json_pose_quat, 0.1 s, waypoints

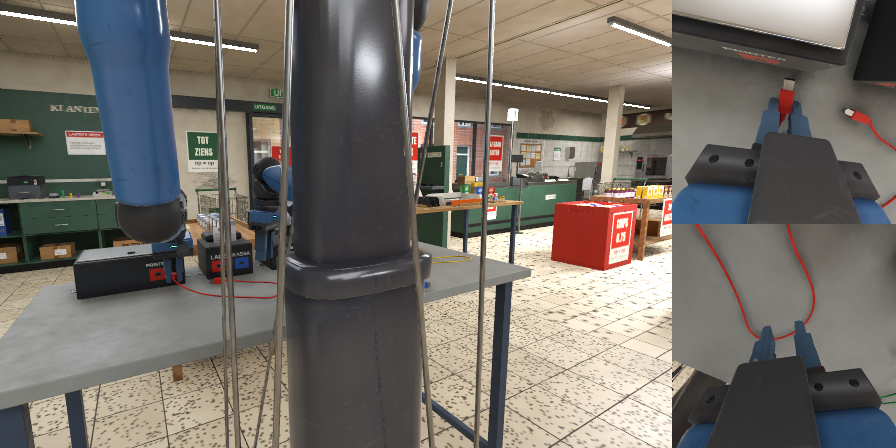R 452 -70 98, 7 7 -100, 71 -71 0, 28. L 568 146 43, 34 0 -94, 0 -100 0, 16. Base. Camera -471 221 320, 86 -48 -15, -49 -87 -1
{"right": {"position": [0.452, -0.070, 0.098], "rotation": [0.019, -0.922, -0.383, -0.046], "gripper": 0.028}, "left": {"position": [0.568, 0.146, 0.043], "rotation": [0.001, -0.985, 0.002, -0.174], "gripper": 0.016}, "base": [0.000, 0.000, 0.000]}

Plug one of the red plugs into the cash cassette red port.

{"right": {"rotation": [0.022, -0.923, -0.381, -0.046]}, "left": {"position": [0.572, 0.178, 0.044], "rotation": [-0.002, -0.985, 0.001, -0.172], "gripper": 0.000}}
